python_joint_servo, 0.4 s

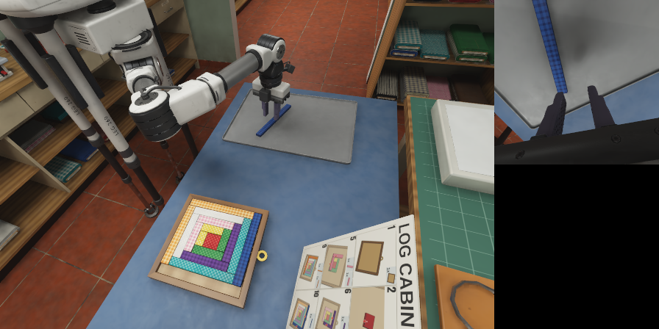R joints 39 99 -84 119 -79 91 -6, 630 153 102, 0 -1 -100, 100 -5 0, 32. Torso joints 592. Base. Camera 958 -429 638, -40 50 -77, 84 54 -9
arm.servo_j([0.676, 1.731, -1.464, 2.079, -1.380, 1.593, -0.110])
arm.gripper.move(0.032)
torso.move(0.592)
base.move(0.000, 0.000, 0.000)

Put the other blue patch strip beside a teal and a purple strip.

arm.servo_j([0.490, 1.740, -1.497, 2.054, -1.381, 1.559, 0.095])
